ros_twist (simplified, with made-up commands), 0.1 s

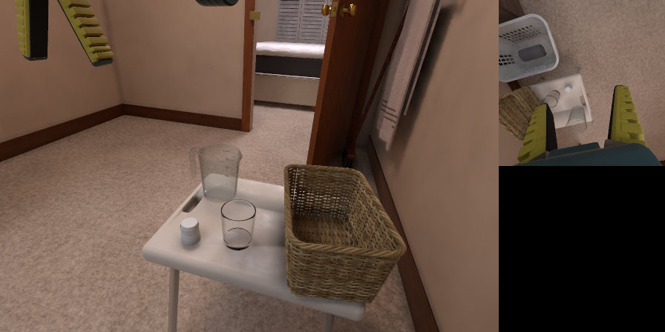R 334 -153 820, 0 0 -100, 0 -100 0, 92. Base. Camera 655 216 871, -86 -23 -46, -28 96 4

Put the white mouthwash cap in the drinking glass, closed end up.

twist: {linear: {x: 0.000, y: 0.000, z: 0.000}, angular: {x: 0.00, y: 0.00, z: 0.00}}
gripper: {position: 0.092}
cmd_vel: {linear: {x: -0.214, y: 0.000}, angular: {z: 0.00}}
